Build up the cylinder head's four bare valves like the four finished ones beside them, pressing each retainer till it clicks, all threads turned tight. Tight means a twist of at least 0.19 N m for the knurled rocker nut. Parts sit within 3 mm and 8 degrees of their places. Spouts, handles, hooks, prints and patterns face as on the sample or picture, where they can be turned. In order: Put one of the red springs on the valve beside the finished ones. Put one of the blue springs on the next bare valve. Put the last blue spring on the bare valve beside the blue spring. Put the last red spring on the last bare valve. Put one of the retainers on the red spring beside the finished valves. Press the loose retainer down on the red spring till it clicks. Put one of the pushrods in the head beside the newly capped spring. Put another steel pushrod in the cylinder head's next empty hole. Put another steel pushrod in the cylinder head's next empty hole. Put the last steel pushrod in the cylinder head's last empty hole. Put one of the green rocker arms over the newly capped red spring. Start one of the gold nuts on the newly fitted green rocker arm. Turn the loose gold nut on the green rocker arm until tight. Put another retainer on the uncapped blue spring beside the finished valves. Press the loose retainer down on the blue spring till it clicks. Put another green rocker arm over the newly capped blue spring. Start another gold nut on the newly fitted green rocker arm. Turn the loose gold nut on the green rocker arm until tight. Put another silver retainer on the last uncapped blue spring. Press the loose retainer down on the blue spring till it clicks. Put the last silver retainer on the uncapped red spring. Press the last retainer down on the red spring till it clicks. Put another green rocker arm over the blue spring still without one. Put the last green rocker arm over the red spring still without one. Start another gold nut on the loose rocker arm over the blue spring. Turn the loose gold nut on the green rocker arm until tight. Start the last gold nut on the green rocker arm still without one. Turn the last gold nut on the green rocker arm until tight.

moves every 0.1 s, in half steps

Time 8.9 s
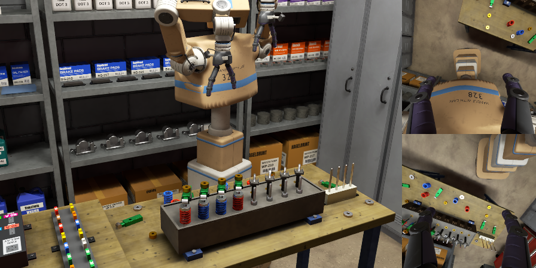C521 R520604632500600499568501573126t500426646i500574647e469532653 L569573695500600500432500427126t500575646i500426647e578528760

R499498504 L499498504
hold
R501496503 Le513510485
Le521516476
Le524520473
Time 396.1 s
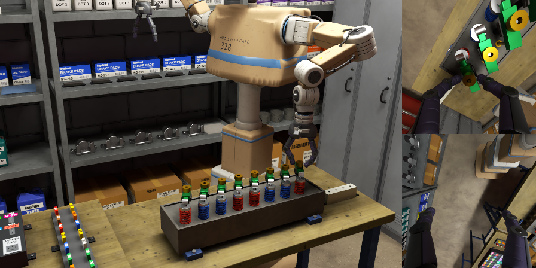C521 R438565711499600501571501430126t500426646i500574647e462492762 L585650568500600500406500533030t500524646i500477647e629553583

L501496503500382500500i500499500
L501496503500386500500e497498498
L501498503500386500500
L501498503500384500500
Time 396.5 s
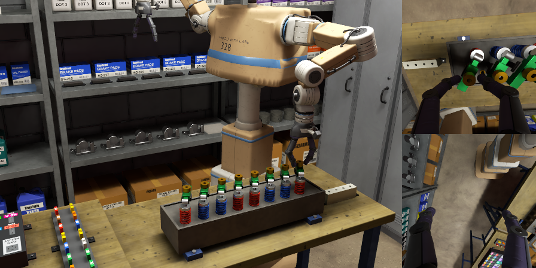C521 R438565711499600500571501430126t500426646i500574647e462492762 L585650568500600500413500450031t500524646i500477647e629553583

L501496503500386500500
L501496503500386500500
L501498503500384500500
L501498503500384500500e495498497
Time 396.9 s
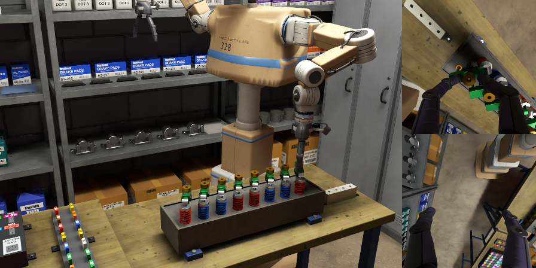C521 R438565711499600500571501430126t500426646i500574647e462492762 L585650568500600500480500402031t500524646i500477647e630555583

L501496503500386500500
L498496503500382500500
L501498503500384500500
L501498503500384500500e497498498
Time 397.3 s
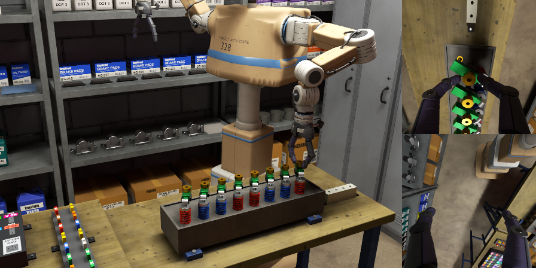C521 R438565711499600500571501430126t500426646i500574647e462492762 L585650568500600500552500414031t500524646i500477647e630555583

L501496503500384500500
L499496502500384500500
L501496503500386500500
L502498504500386500500
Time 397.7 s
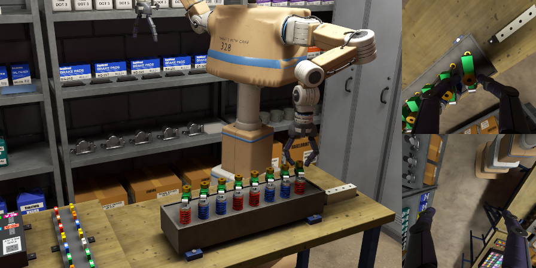C521 R438565711499600500571501430126t500426646i500574647e463493762 L585650568500600500600500493031t500524646i500477647e630556583

L501498503500384500500
L499496502500382500500
L501496503500384500500e498498499
L501496503498382499500
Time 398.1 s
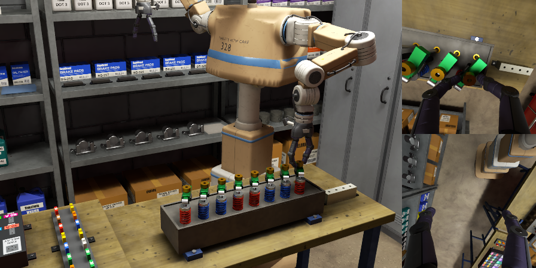C521 R438565711499600500571501430126t500426646i500574647e463493762 L585650568500600500571500571031t500524646i500477647e630556584

L501496503498392499500
L501498503499430502500
hold
L501496503500496500500
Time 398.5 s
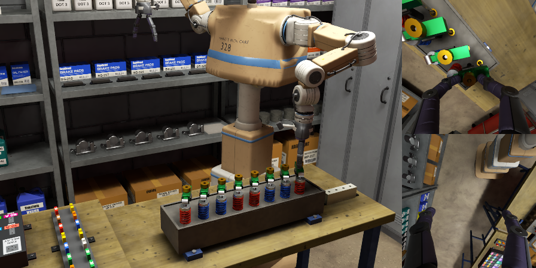C521 R438565711499600501571501430126t500426646i500574647e463493762 L585650568500600500526500596031t500524646i500477647e630557584

hold
hold
L501498503500502500500t500494500i500505500
hold
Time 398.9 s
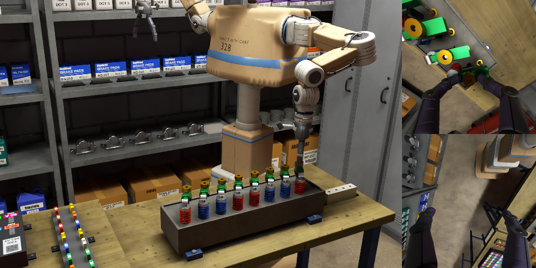C521 R438565711499600500571501430126t500426646i500574647e463493762 L585650568500600500527500596029t500523646i500477647e630557584

L501498503500504500500t500494500i500505500
L501496503500508500500t500499500i500505500
L502496501500524500500t500496499i500504499
L502498501500546500500t500490496i500513495
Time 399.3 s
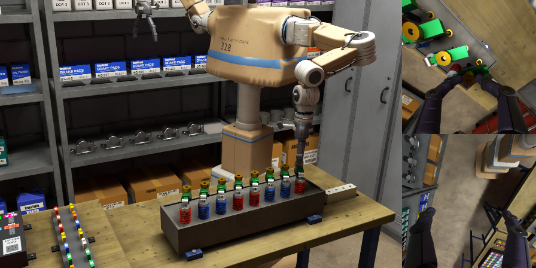C521 R438565711499600500571501430126t500426646i500574647e463493762 L585650568500600500535500594022t500520647i500481647e630557584

L501498503500576500500t500484493i500520491
L501498503500602500500t500483493i500522491
L499496502500614500500i500522491e492494497
L499496502500614500500
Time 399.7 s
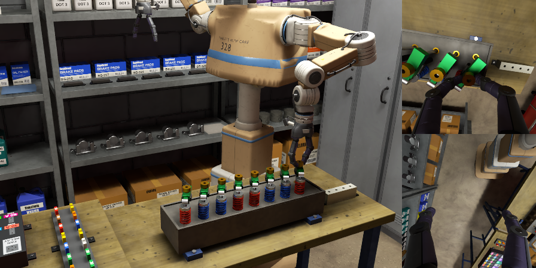C521 R438565711499600501571501430126t500426646i500574647e462492762 L585650568500600500586500551019t500518646i500482646e630556584

L501496503499614502500
L501496503499614502500
L501496503500614500500e493490495
L501496503498616499500
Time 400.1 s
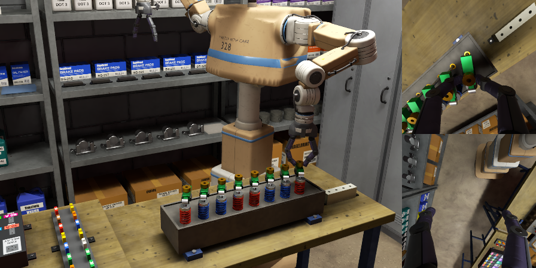C521 R438565711499600501571501430126t500426646i500574647e462492762 L585650568500600500595500470019t500518646i500482646e630555584

L501496503498614499500
L501496503500614500500
L501496503500614500500
L501496503500614500500
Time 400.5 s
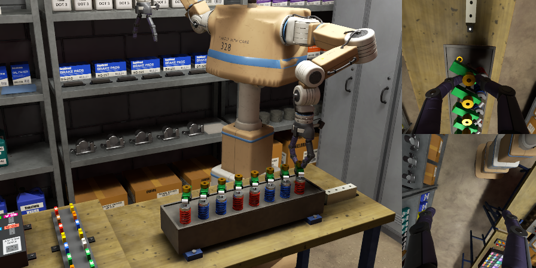C521 R438565711499600501571501430126t500426646i500574647e462492762 L585650568500600500541500409019t500518646i500482646e630555583

L501496503498614499500
L501496503498614499500e490492493
L501496503500616500500
L501496503500616500500
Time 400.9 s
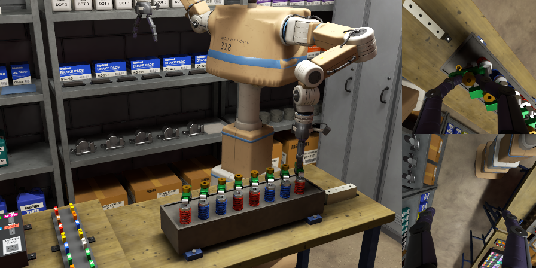C521 R438565711499600500571501430126t500426646i500574647e463492762 L585650568500600500459500409019t500518646i500482646e629554583

L501496503500614500500
L501496503498614499500
L501496503498614499500e494494498
L501496503500616500500
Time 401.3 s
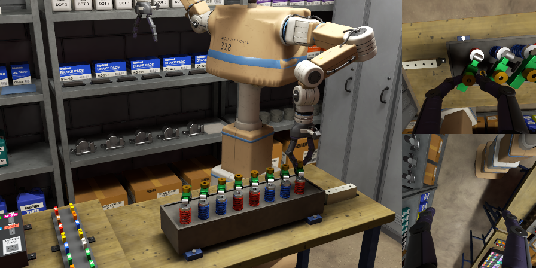C521 R438565711499600501571501430126t500426646i500574647e463492762 L585651568500600500405500469019t500518646i500482646e629553583

L501496503500614500500
L501496503500616500500
L501496503500614500500
L501496503500608500500
